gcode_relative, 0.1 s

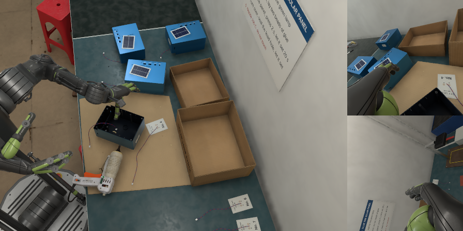R 367 118 1407, 19 98 10, 90 -13 -41, 96, tips 15 -12 123, 21 106 124, 4 106 125, -13 107 122, -28 104 102. L 230 525 865, 20 3 -98, 5 -100 -2, 96, tips 15 35 108, 21 -129 108, 4 -129 110, -13 -129 106, -30 -124 85. Camera 756 -16 2083, -24 44 -87, 84 54 4

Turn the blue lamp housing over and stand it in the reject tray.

T2 G91 G1 X-6.9 Y-17.5 Z-5.2 A0.0 B0.4 C2.4 S96.0
